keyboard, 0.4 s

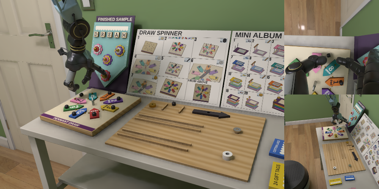R -303 420 1104, -16 95 25, 52 -14 84, 25, tips 0 -26 158, 30 119 162, 0 23 160, -30 125 156. Camera 495, -3 40 92, 100 8 0

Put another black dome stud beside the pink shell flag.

> a2 f2 s4 i3 e20 j2 x1
